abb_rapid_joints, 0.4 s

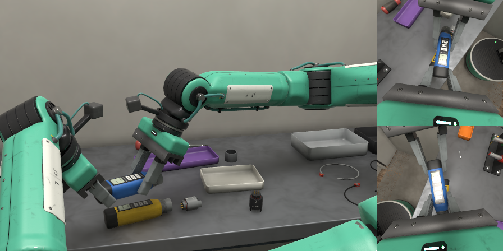R joints 74 20 -76 94 -112 69 -5, 639 57 92, 28 43 -86, 95 -28 17, 34. L joints 59 32 -47 85 -92 89 -68, 660 133 96, -3 -57 -82, -94 28 -17, 34. Torso joints 577. Camera 136 578 469, 55 -76 -34, -81 -58 -1
T_ROB_R: MoveAbsJ [74.4,20.5,-76.3,94.0,-111.6,69.0,-4.9], vmax, fine, tool0;
T_ROB_R: g_MoveTo 34.1;
T_ROB_L: MoveAbsJ [58.6,32.1,-46.6,85.1,-92.1,88.6,-67.5], vmax, fine, tool0;
T_ROB_L: g_MoveTo 34.4;
Set_torso [577.2];

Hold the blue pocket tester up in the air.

T_ROB_R: MoveAbsJ [74.4,20.4,-76.3,94.0,-111.5,69.1,-4.8], vmax, fine, tool0;
T_ROB_R: g_MoveTo 58.0;
T_ROB_L: MoveAbsJ [58.7,32.1,-46.6,85.1,-92.2,88.5,-67.2], vmax, fine, tool0;
T_ROB_L: g_MoveTo 0.0;
